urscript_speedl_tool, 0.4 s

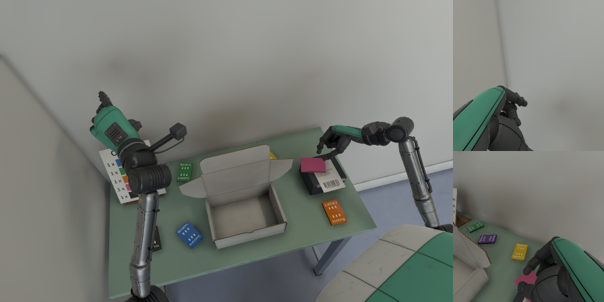R 240 746 512, -54 80 -26, -43 0 90, 4, tips 15 33 125, 16 59 126, 6 43 74, -10 40 66, -21 39 60. L -291 464 469, -29 48 83, 59 77 -24, 62, tips 15 5 124, 15 -99 126, 6 -44 75, -10 -40 66, -21 -39 59. Base. Camera 933, -7 81 58, 100 8 0

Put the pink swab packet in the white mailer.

speedl(in_tool([-0.024, 0.009, 0.021, -0.16, 0.01, 0.20]), a=5) # right
rq_move(137) # right
set_thumb([0.000, -0.056, 0.000]) # right
set_index([0.000, 0.055, 0.000]) # right
set_middle([0.000, 0.000, 0.000]) # right
set_ring([0.000, 0.000, 0.000]) # right
set_little([0.000, 0.000, 0.000]) # right
speedl(in_tool([0.000, 0.000, 0.000, 0.00, 0.00, 0.00]), a=5) # left
rq_move(92) # left
set_thumb([0.000, 0.000, 0.000]) # left
set_index([0.000, 0.000, 0.000]) # left
set_middle([0.000, 0.000, 0.000]) # left
set_ring([0.000, 0.000, 0.000]) # left
set_little([0.000, 0.000, 0.000]) # left
set_base([0.000, 0.000, 0.000])
